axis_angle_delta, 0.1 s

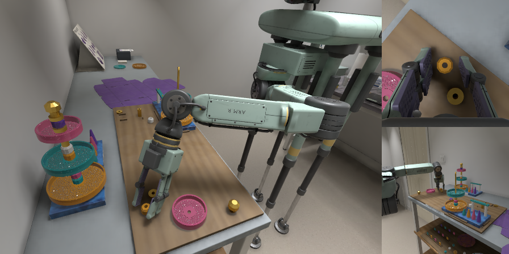R 800 292 41, 39 31 -87, 63 -78 0, 40. Base. Camera 836 596 450, -35 -77 -53, -93 37 7

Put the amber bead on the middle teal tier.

position: 0.0 0.0 0.0; gripper: 1.2
base: 0.0 0.0 0.0
